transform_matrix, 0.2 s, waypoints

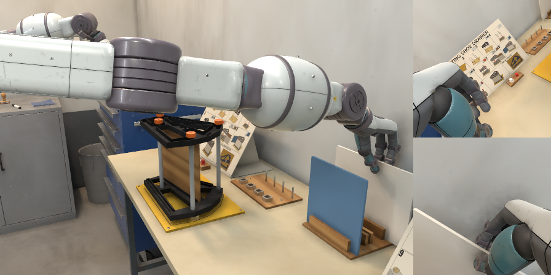R 1087 -376 199, 26 0 -96, 96 0 26, 1, tips 21 47 153, 34 68 154, 9 68 154. L 620 476 336, 0 0 -100, -97 26 0, 20, tips 21 -38 153, 34 -78 155, 9 -78 154. Base. Camera 330 -981 547, 40 87 -30, 91 -42 -1
right matrix: 0.002 0.965 0.263 1.087 1.000 0.000 -0.005 -0.376 -0.005 0.263 -0.965 0.199; gripper: 0.001; thumb: 0.021 0.047 0.153; index: 0.034 0.068 0.154; middle: 0.009 0.068 0.154
left matrix: -0.255 -0.967 0.001 0.620 -0.967 0.255 -0.001 0.476 0.001 -0.001 -1.000 0.336; gripper: 0.020; thumb: 0.021 -0.038 0.153; index: 0.034 -0.078 0.155; middle: 0.009 -0.078 0.154
base: 0.000 0.000 0.000

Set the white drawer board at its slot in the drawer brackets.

right matrix: 0.002 0.964 0.265 1.086 1.000 -0.001 -0.004 -0.375 -0.003 0.265 -0.964 0.217; gripper: 0.000; thumb: 0.024 0.067 0.146; index: 0.032 0.058 0.151; middle: 0.008 0.059 0.150
left thumb: 0.021 -0.038 0.154; middle: 0.009 -0.079 0.154
